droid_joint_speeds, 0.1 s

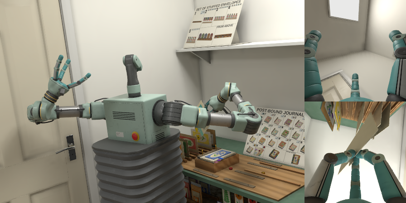R joints 66 46 -48 108 -104 83 62, 507 -101 290, 17 76 -63, -88 40 25, 0, tips 0 -7 146, 5 4 146, -5 4 146. L joints 82 142 82 105 -82 86 -95, -262 78 680, 53 -39 75, 43 -64 -64, 142, tips 0 82 147, 71 -41 147, -71 -41 147. Torso joints 401. Base. Camera -1237 -1199 756, 74 64 -17, 64 -76 -11

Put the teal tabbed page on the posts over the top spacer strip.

[-1.18, 0.50, 0.67, 0.30, 0.63, -0.73, 0.86, 0.82, 0.000, 0.000, 0.000, 0.000, 0.000, 0.000, 0.000, 0.000, 0.000, 0.00, 0.00, 0.00, 0.00, 0.00, 0.00, 0.00, 0.00, 0.000, 0.000, 0.000, 0.000, 0.000, 0.000, 0.000, 0.000, 0.000, 0.000, 0.000, 0.000, 0.00]
